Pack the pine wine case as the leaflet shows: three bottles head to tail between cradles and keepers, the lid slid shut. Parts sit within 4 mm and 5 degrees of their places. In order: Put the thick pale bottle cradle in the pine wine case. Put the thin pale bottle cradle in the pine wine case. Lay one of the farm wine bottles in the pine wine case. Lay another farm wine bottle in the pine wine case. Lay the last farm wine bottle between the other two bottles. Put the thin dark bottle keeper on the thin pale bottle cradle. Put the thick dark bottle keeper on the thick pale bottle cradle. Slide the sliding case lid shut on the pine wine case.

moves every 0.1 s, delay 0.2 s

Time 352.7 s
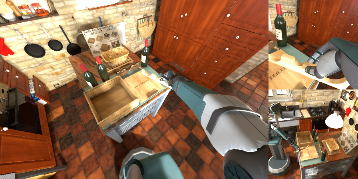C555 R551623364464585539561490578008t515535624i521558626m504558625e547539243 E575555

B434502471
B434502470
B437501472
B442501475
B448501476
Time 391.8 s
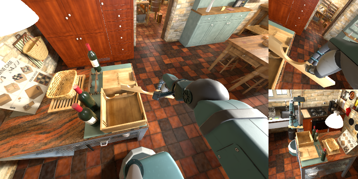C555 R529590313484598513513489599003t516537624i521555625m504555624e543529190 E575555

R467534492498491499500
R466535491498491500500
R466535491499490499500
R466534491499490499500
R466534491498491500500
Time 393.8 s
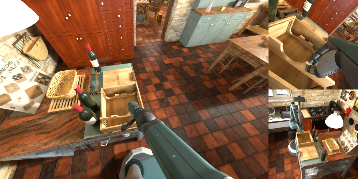C555 R496634303486599503478494597003t516537624i521555625m504555624e538529211 E575555

R500503500
hold
R500500499
hold
hold
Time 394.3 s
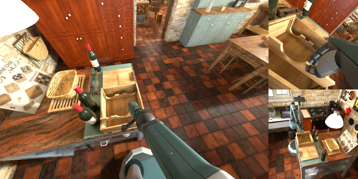C555 R496636303486599503478494597003t516537624i521555625m504555624e538529212 E575555

R499502500
R500505500
R500507500
R500507499
R500506499
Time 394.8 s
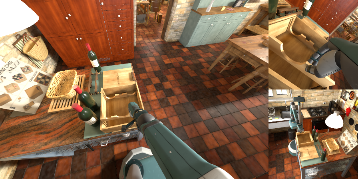C555 R496638303486599503478494597003t516537624i521555625m504555624e537529213 E575555

R500505500
hold
hold
hold
R499506499499500500500
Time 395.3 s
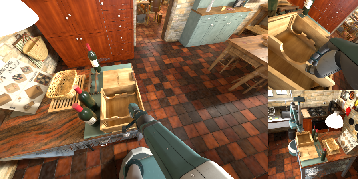C555 R496640303486599503478494597003t516537624i521555625m504555624e537529215 E575555

R499512500498500499500
R500516501498500499500
R500518500498500499500
R500519499498500499500
R500519500498500499500
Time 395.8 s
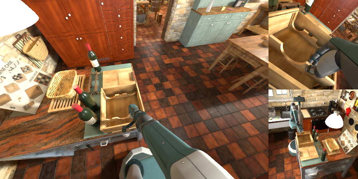C555 R496647303487599500478498598003t516537624i521555625m504555624e534531220 E575555

R500519500
R500519499
R500518499
R499516500
R499513500
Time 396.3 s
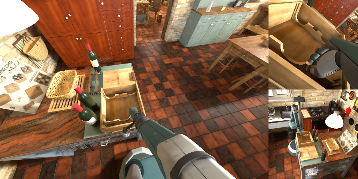C555 R496657303488599498478500598003t516537624i521555625m504555624e531534229 E575555

R500509499
R500505499
hold
hold
Rt502513496i499491497m500496499
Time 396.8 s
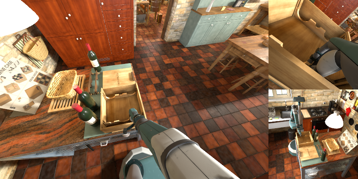C555 R496662303488599498478500598004t516537624i521555625m504555625e529535233 E575555

Rt501504499i500497499m500499500
Rt500499500i500501500m500501500
Rt500497500i500503500m500503500
Rt500496500i500504500m500504500
R500500500
Ri500503500
Ri500503500m500502500
Ri500502500
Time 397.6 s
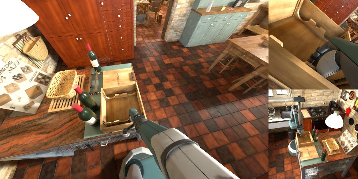C555 R496662303488599498478500598012t515533624i521560625m504560625e529535233 E575555

hold
hold
Rm500501500
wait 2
R500493500
R500485500
R500475499
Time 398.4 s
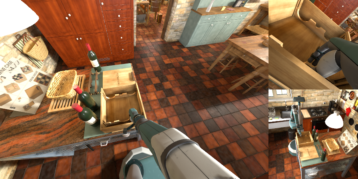C555 R496660303488599498478500598014t516532624i521562625m504562625e530535232 E575555

R500466499
R500457500
R501452501
R506453505504501501500
R511458511509502502500
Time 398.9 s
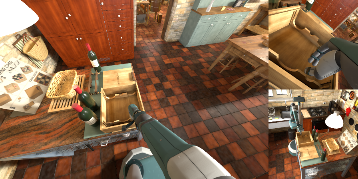C555 R496641303488599498478499598015t516532624i521562625m504562625e536530216 E575555

R515472516513502502500
R519484519516502502500
R521490521517503501500
R521491522517503501500
R521492521517503500500
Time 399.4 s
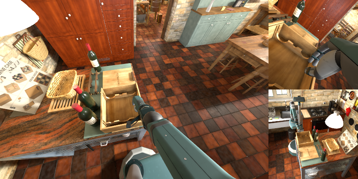C555 R504626313485596523483474595015t516532624i521562625m504562625e540528208 E575555

R521492521518503500500
R521492521518504500500
R521492521517504499500
R519493519516503498500
R516494516514503498500
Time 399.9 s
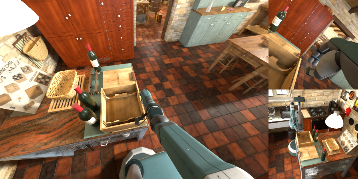C555 R515621326487583554488445583015t516532624i521562625m504562625e540529215 E575555

R512496512510502499500
R509497508507502499500
R505499504
hold
hold
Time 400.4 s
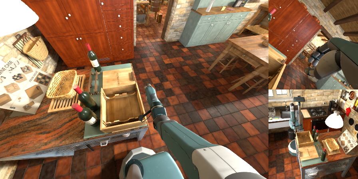C555 R520618332491573567490432573015t516532624i521562625m504562625e539531221 E575555

hold
B503500501
B511500505
B523500511
B536500516
B546501520
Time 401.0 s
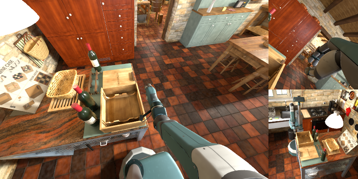C555 R521618333491573567490432573015t516532624i521562625m504562625e540531222 E575555

B553501525
R499500500 B559501526
B563501528
B563502530
B561502530
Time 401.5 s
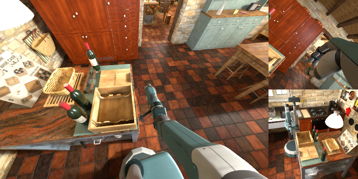C555 R520618333491573567490432573015t516532624i521562625m504562625e539531222 E575555

B557501526
B551501522
B542501520
B531501514
R498499500 B519500508
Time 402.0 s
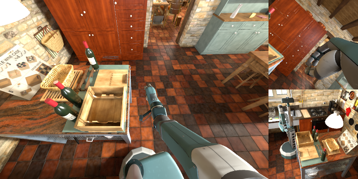C555 R520618332491573567490432573015t516532624i521562625m504562625e539531221 E575555

B507500503
B501500507
R499500499 B500500517
B502500529
R500500500 B503500539
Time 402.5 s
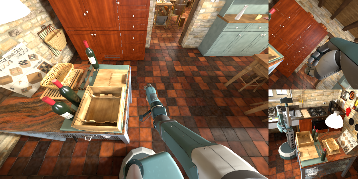C555 R520618333491573567490432573015t516532624i521562625m504562625e540531222 E575555

B504500549
B504500557
B504501564
B505501569
B506501573
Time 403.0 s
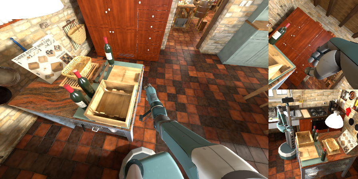C555 R520618333491573567490432573015t516532624i521562625m504562625e539531221 E575555

R499500500 B506501576
B506501577
R499500499500500500500 B506501577
B506501575
B505501571
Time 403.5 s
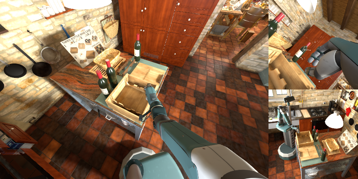C555 R520618333491573567490432573015t516532624i521562625m504562625e539531221 E575555

R500500500 B505501565
B504501558
B504501551
B503501542
R501500500 B502501532
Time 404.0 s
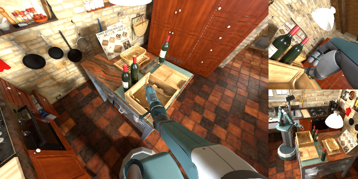C555 R520618333491573567490432573015t516532624i521562625m504562625e539531222 E575555

B501501521
B500501510
R501500500
hold
hold
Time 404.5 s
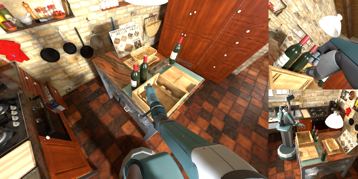C555 R520618333491573567490432573015t516532624i521562625m504562625e539531222 E575555

R502500502499501502500t500491500i500509500m500508500 B500500500
R504500505499502505500t500479500i500521500m500516500
R507500510499503508500t500469500i500531500m500529501
R509500513498505511500t500470501i500533500m500533501
R511500515497506513500m500525500
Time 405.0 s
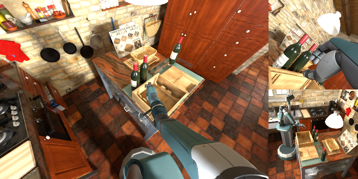C555 R522618335488574567497433574049t516515625i521580626m504577625e540531224 E575555

R512501517497506515500t500487499
R513501518497507515500
R514501518497507515500
R514500518498507516500m500501500
R514501517498507516500
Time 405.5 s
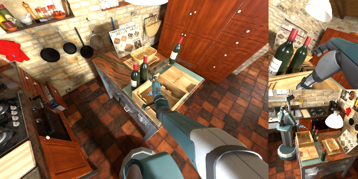C555 R527619344475573564524441577095t515492624i521601626m504602625e541533230 E575555

R514501518498507515500
R514501518498507515500
R514501517498507516500
R514501517499507516500
R514501518499507515500
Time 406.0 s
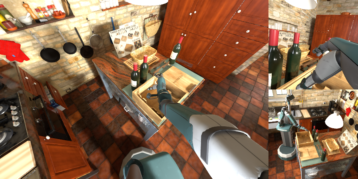C555 R534619355462566565550456574096t515491624i521601626m504603625e542536237 E575555

R513501518499507515500
R513501517499507515500
R514501517499507516500
R514502517499507516500
R512504518499507515500
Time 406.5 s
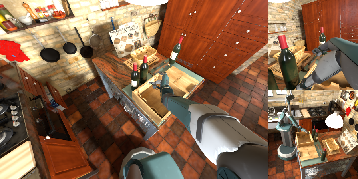C555 R540619365452554569570476567096t515491624i521601626m504603625e544540244 E575555

R509508522499506515500
R504514526499505514500
R497522528500503510500
R490527527500500507500
R485528524500499504500
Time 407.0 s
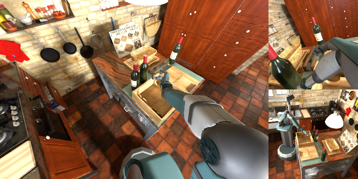C555 R542626378446543573579497561096t515491624i521601626m504603625e545548256 E575555

R484525520500498501500
R488520514500498500500
R492513509
R496506504501499500500
hold
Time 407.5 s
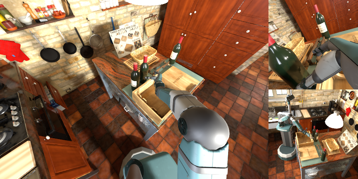C555 R534638388442541571578501563096t515491624i521601626m504603625e543559267 E575555

hold
hold
hold
R495503505500499499500
R490506511500498499500
R486509515500498500500
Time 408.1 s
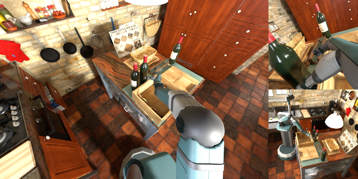C555 R533639389442541571577500564096t515491624i521601626m504603625e542561268 E575555

R484511518500498500500
R484511518500498500500
R484510517500498500500
R487509515500498500500
R490507512
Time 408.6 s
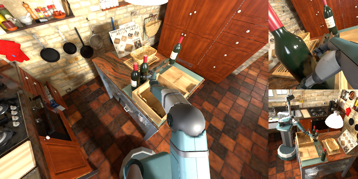C555 R524644398439541568574500567096t515491624i521601626m504603625e539570274 E575555

R495504506500499500500
hold
R500499499
hold
Rt500506501i500498500m500495500
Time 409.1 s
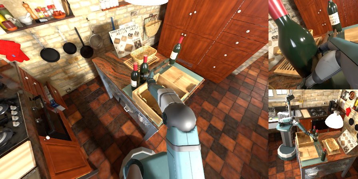C555 R521646402438541567573500568096t515491624i521601626m504603625e538574276 E575555

Ri500498500
Rt500505500i500499499
Rt500503499i500506498m500495500
Rt500503499m500495500
Rt500504500i500507498m500495500
Rt499506500m500495500
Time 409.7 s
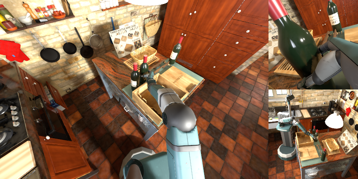C555 R522646402438541567573500568084t516498624i521598627m504596625e538574276 E575555

Rt499506500m500495500
Rt500505500m500495500
Rt500505500m500501500
Rt500501500m500501500
Rt500512500i500494502m500496500
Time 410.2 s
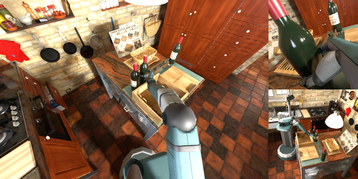C555 R522646402438541567573500568077t515505624i521603625m504592625e538574276 E575555

Rt501525498i500485503m500490499
Rt502534495i499479504m500487499
Rm500487498
Rt502534494m500487498
Rm500486498
hold
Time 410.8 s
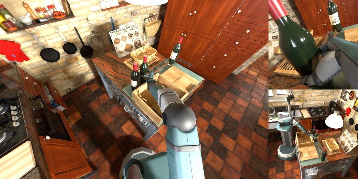C555 R521646402438541567573500568069t515508625i520594628m504590625e538574276 E575555

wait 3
R502500500
hold
hold
R501493500
R501485500
R501474500
R500464499
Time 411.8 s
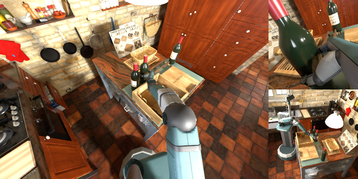C555 R522646401438542567573500568069t513508625i519594627m503590625e538572275 E575555

R500455497t509533494
R500452498
R501451499
R501451497
R505454492500501500500t509533494
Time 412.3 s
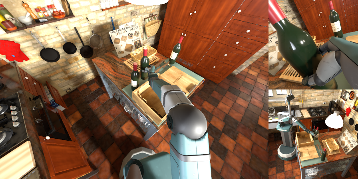C555 R522626402438541567573500568069t511509624i520594628m503591625e539562268 E575555

R510459485
R518473475501502500500
R524488467501503499500
R526496464499503496500
R524497466497501493500
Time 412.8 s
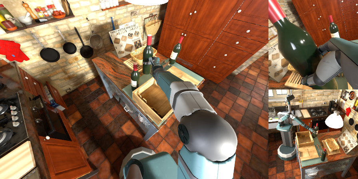C555 R528608394440541569575500566069t513508624i520594627m503591625e541549257 E575555

R519498474496499490500
R512498482495497487500
R508499488494496486500
R507498489494495486500
R508498489494495487500
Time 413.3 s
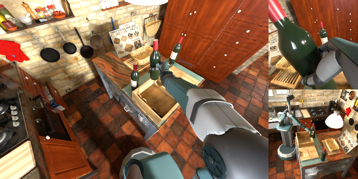C555 R539608380448555565574491567069t513508624i520594628m503591625e544542248 E575555

R508497489495495487500
R507498489495494487500
R506498489494494487500
R507497489494494487500
R508497489494494487500
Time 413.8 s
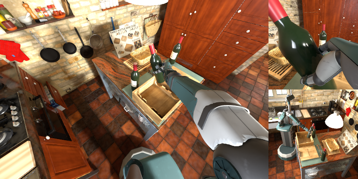C555 R543610375458574554563481575069t514508625i520594628m503590625e545540244 E575555

R507497489494493488500
R506497490494493488500
R507497490494493488500
R507497489494492488500
R507497489494492488500
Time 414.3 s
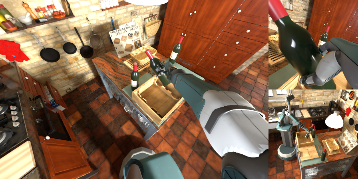C555 R547611370472587540548477585069t516508625i520594628m503590625e545539242 E575555

R506498490495493489500t503534494i501488501m501487499
R504497494497495494500
hold
R500496498500500500500
Rt501534493m500486498
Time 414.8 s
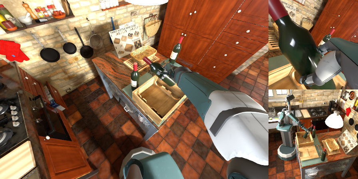C555 R551612366484594529533477592068t517508625i520592628m504590626e546538241 E575555

R501495497500499499500
R503496494498496495500
R506497491495493491500
R507498490494492489500
R507498490494491489500
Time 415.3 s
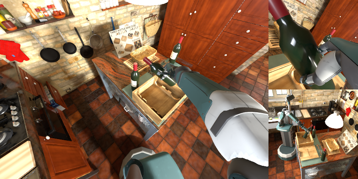C555 R552613364487596526528478593068t516509625i520592627m503591626e546538240 E575555

R506498489494491489500t501532494m501485498
R506497489494491490500
R506497490494490490500
R506498490494490490500
R507499489494490490500
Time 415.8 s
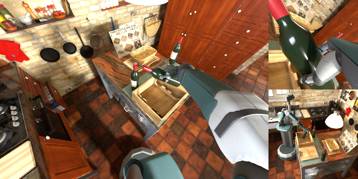C555 R556614359504599514508486599068t516509625i521593627m504591626e546537239 E575555

R507499489494490491500
R506498489494490491500t499532494
R506498490494489491500
R507499490494489491500
R507499489494489492500
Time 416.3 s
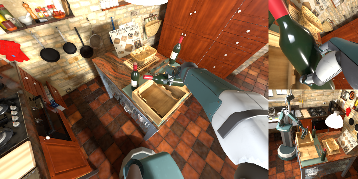C555 R560616353520598505486498599068t517509625i521593627m504591626e547537239 E575555

R507499489494489492500
R506499489494489492500
R506499489493489492500
R506499489494488492500
R507499489494488493500
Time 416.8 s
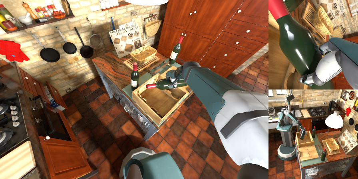C555 R564618348535594500466513593068t516510625i521593627m504591626e548537239 E575555

R507499489494488493500
R507499489494488493500
R507500489494488494500
R506502489494488494500t498531494i500489502m500483498
R506506489494489495500
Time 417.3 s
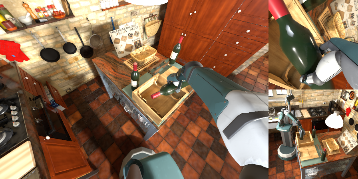C555 R569619343548588499448530580068t516510625i521594627m505592626e548537238 E575555

R505516491495491496500
R503524493497494497500
R501523496
R500515498500499499500
R499506499
